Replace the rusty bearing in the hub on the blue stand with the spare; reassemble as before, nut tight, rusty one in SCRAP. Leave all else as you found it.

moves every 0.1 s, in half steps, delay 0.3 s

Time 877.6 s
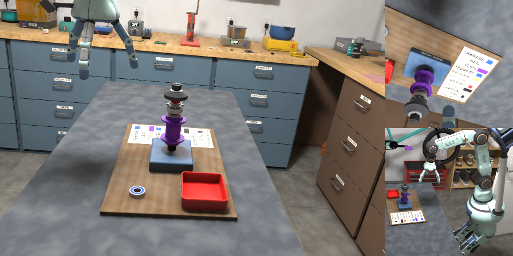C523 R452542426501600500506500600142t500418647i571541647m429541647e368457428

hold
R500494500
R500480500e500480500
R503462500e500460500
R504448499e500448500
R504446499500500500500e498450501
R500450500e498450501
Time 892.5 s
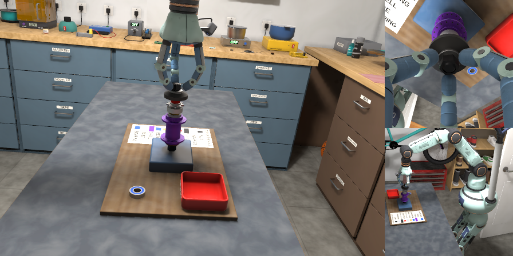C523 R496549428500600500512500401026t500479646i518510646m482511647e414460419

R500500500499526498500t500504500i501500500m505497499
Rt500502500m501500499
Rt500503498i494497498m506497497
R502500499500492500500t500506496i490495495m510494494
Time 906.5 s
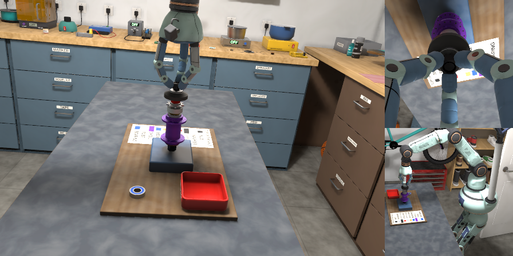C523 R496548428500600500419500559014t500486646i513507646m487508646e414460419

R500500500500542500500t500497500i503501500m497502500
R500500500500592500500t500495500i504502500m496503500
R500500500500614500500t500494500i504503500m495502500
R500500500499616498500m497501500
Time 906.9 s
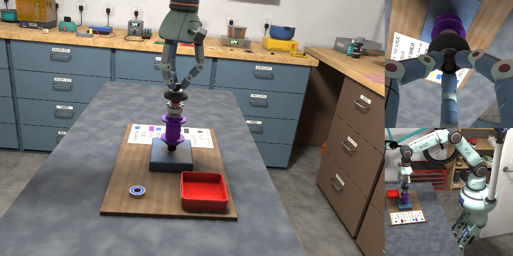C523 R496548428500600499401500512016t500485646i514508647m486508646e414460419

R500500500499618498500t500498500
R500500500499618498500
R500500500500618500500
R500500500500616500500
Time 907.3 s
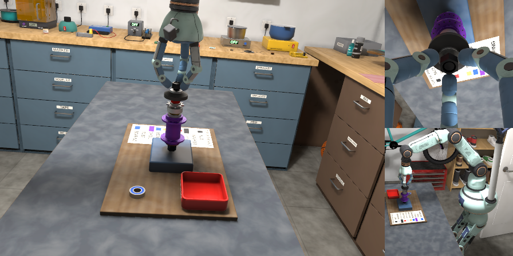C523 R496548428500600500436500577026t500479647i518510647m482511646e414460419

R500500500500616500500
R500500500498618501500
R500500500497616500500
R500500500499616498500
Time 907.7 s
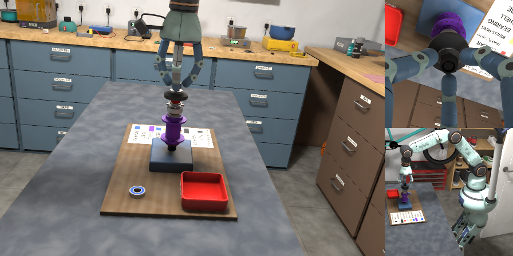C523 R496548428500600500518500598027t500478647i519511647m482511646e414459419

R500500500499618498500
R500500500500616500500
R500500500500618500500
R500500500499618498500
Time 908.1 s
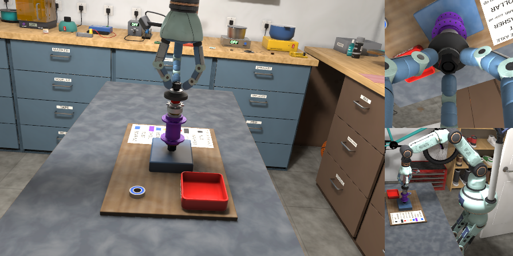C523 R496548428500600500587500549027t500478647i519511647m482511646e414459419

R500500500499618498500
R500500500499616498500
R500500500500618500500
R500500500500618500500
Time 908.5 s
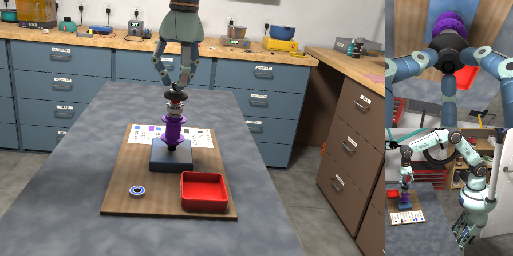C523 R496548428500600500597500476027t500478647i519511647m482511646e414460419

R500500500499618498500
R500500500499618498500t500505500i495497500m503498501
R500500500499616498500
R500500500500610500500t500505500i495497500m504498500
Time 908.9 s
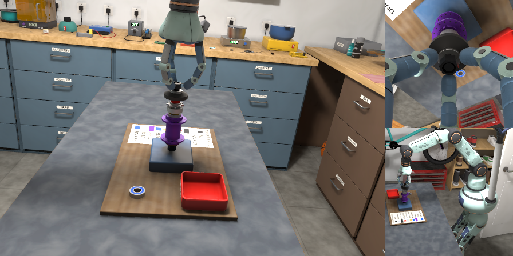C523 R496548428500600500534500406027t500478647i519511647m482511646e414460419

R500500500500570500500t500505500i495497500m505497500
Rt500505500i499500499m505497499
Rt500501500i498499499m501499499
Rt500505497i492496496m507496496
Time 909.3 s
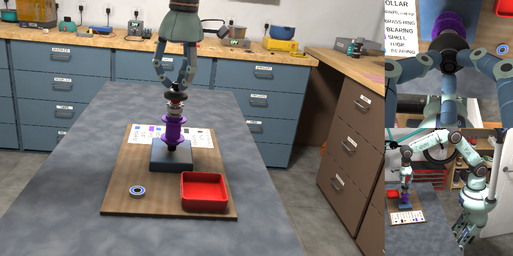C523 R496548428500600500452500412019t500483647i516509647m484509647e414459419

R500500500500492500500t500509495i485492493m512493493
R500500500500452500500i486492493
R500498500500408500500
R500498500501388502500i487492493m513493493
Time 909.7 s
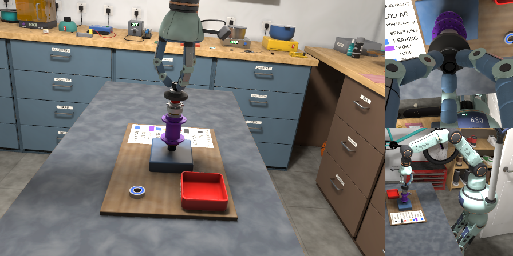C523 R496548428500600500442500418016t500485647i515508647m486509647e414459419

R500498500501384502500t500510495i486491492m515492492
R500498500500384500500t500512494i484491491m516491491
R500498500500384500500i484491490m517491490
R500498500501382502500
